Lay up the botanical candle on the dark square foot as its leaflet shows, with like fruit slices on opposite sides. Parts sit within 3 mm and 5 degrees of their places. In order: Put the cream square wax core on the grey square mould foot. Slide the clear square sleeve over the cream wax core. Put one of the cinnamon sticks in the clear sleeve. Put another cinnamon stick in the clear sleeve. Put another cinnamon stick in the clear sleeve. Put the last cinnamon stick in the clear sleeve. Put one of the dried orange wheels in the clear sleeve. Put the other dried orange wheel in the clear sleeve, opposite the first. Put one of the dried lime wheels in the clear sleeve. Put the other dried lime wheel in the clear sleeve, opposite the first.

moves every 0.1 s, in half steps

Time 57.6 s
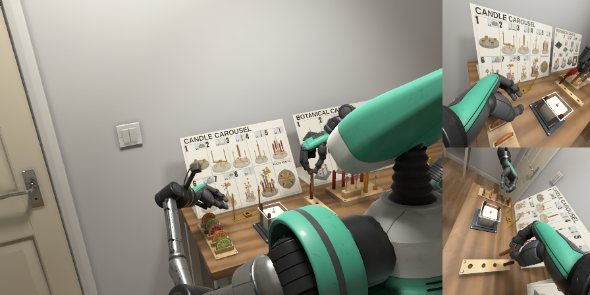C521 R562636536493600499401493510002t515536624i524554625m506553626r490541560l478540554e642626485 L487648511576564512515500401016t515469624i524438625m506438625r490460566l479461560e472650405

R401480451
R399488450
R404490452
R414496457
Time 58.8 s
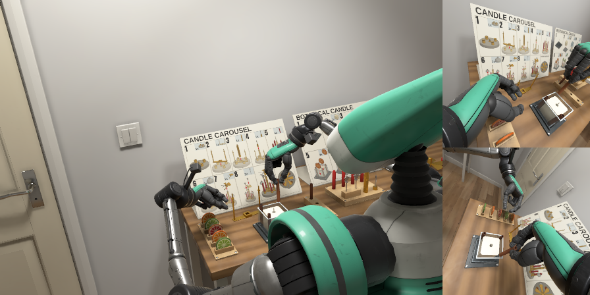C521 R533636522493600499401493510002t515536624i524554625m506553626r490541559l478540554e625627485 L487648511576564512515500401016t515469624i524438625m506438625r490460566l479461560e472650405

R496510499504500501500
R496512499504500501500
R498508501
R501510502
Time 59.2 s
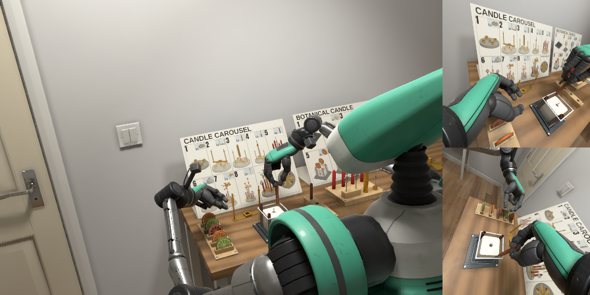C521 R533638522493600501401493510002t515536624i524554625m506553626r490541559l478540554e626628485 L487648511576564512515500401016t515469624i524438625m506438625r490460566l479461560e472650405

R503508503
R503508503
R503510501
R499514498
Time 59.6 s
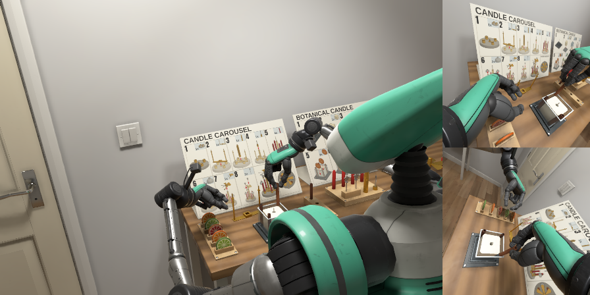C521 R533641523493600501401493510002t515536624i524554625m506553626r490541559l478540554e626629485 L487648511576564512515500401016t515469624i524438625m506438625r490460566l479461560e472650405

R499520496e508504499
R499530498
R500538500
R500544500
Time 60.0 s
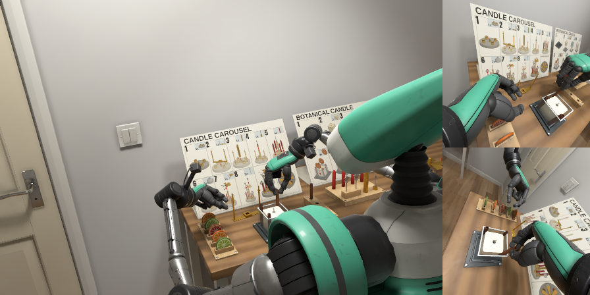C521 R533647523493600501401493510002t515536624i524554625m506553626r490541559l478540554e628631484 L487648511576564512515500401016t515469624i524438625m506438625r490460566l479461560e472650405

R500544500
R500536500
R501528497
R501518497
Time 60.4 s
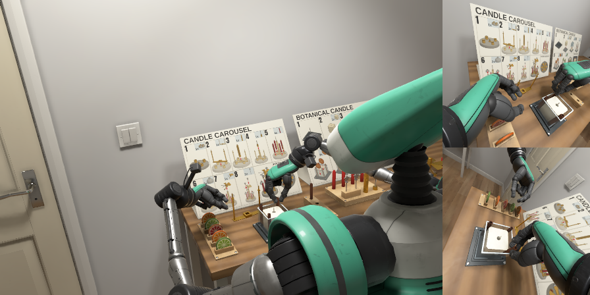C521 R533654522493600501401493510002t515536624i524554625m506553626r490541559l478540554e629634483 L487648511576564512515500401016t515469624i524438625m506438625r490460566l479461560e472650405

R499510498
hold
R500500500
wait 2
Rt500503499i500498499m500498499
Rt500501500i500499500m500499500
